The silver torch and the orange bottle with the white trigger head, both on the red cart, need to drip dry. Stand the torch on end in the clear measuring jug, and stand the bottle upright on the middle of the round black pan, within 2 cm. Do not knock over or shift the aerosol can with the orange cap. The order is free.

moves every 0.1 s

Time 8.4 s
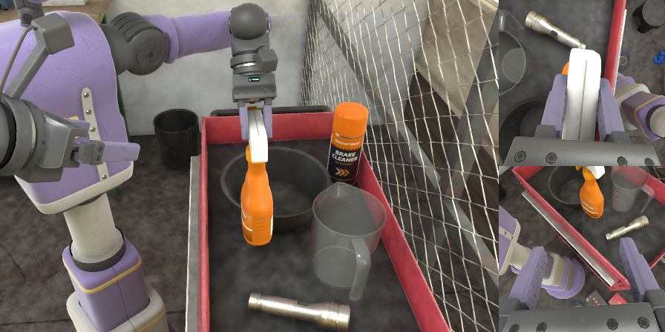C538 R460572353546553571584500445068e394578336 L501607405509579440401501486026e492590485

L507497533498492500500
L510497541498489501500
L511498546498487500500
L512499549499486500500e478528507
L512499550499486501500e475515515
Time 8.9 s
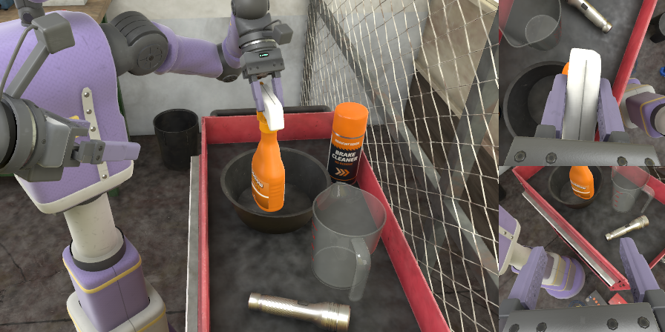C538 R460572354546553571584500445068e394578336 L508606430522579443406500465026e482611487

L511500548499487500500e473507519
L510503545499488500500e473502520
L508510536499490500500e473501517
L506517526500493500500e473503514
L503526515500495500500e474507508
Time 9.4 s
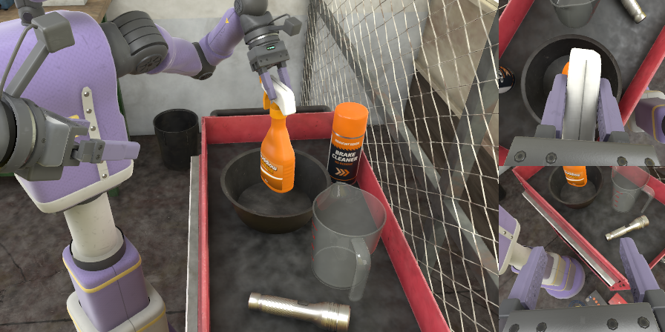C538 R460572354546553571584500445068e394578336 L513612448532578446414501449026e466615496

L500533508
L497532503
L496527502501500502500
L497520502
L498513501
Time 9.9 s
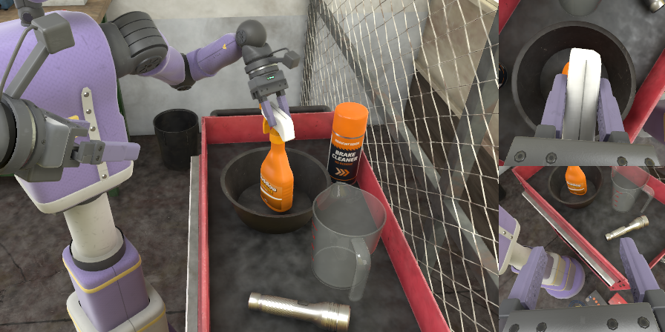C538 R460572354546553571584500445068e394578336 L514629450533579448415501447026e455621496

L498509501
L497507501
hold
hold
L498501500
hold
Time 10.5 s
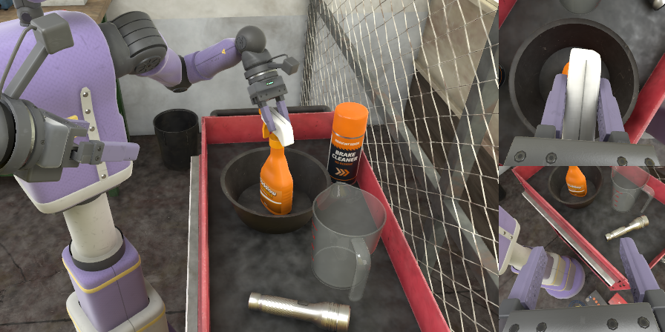C538 R460573354546553571584500445068e394578337 L513631450533579448415501448026e453622495

L498498501500500500500
hold
hold
hold
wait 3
L498497501
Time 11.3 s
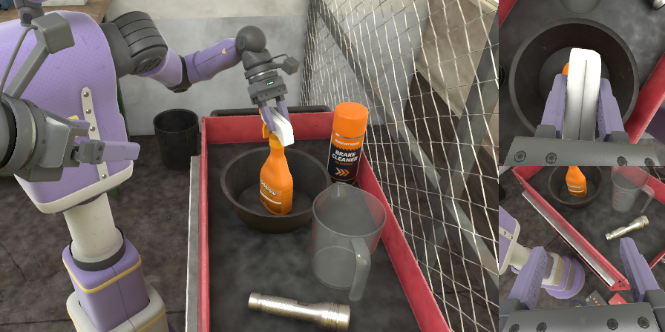C538 R460572354546553571584500445068e394578336 L513631450533579448415501448026e453622495

L498497501500500500528
L498499500
hold
hold
hold
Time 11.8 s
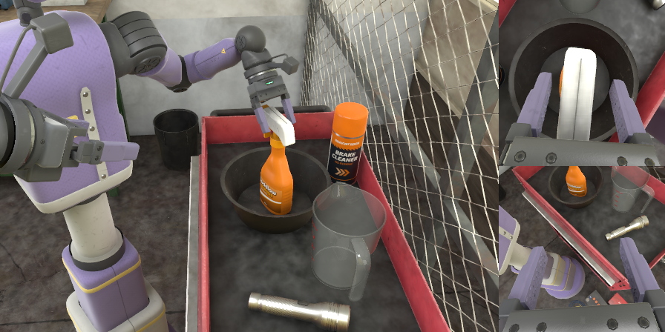C538 R460572354546553571584500445068e394578337 L513631450533579448415501448054e453622495

hold
hold
hold
hold
hold
hold
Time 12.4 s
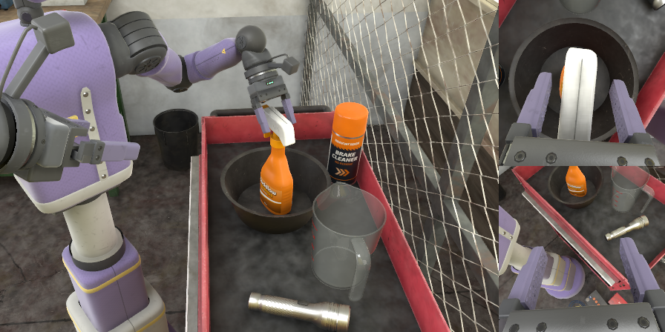C538 R460572354546553571584500445068e394578337 L513631450533579448415501448054e453622495

L499499499500500501500
hold
hold
hold
L497493501
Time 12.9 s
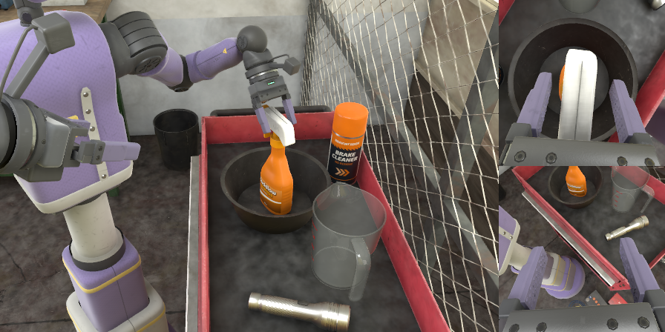C538 R460572354546553571584500445068e394578337 L513631450532579448415500447054e454622495

L497486503
L496476504
L495469503
L496477502e514498498
Le510507492
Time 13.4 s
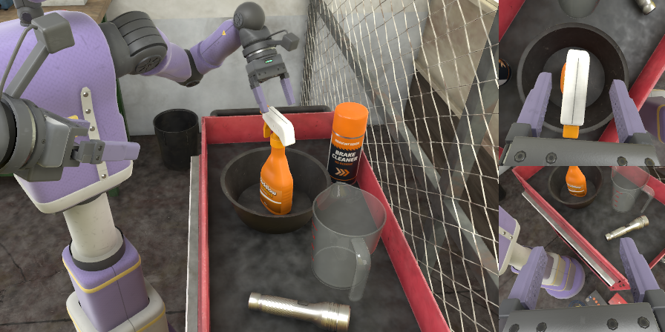C538 R460572354546553571584500445068e394578337 L512620451532579448415500447054e459619496

L498498499500500500497e508510489
L498493489499498499500e514507488
L499486476499496499500e521499492
L500489463499494499500
L501497455498493498500
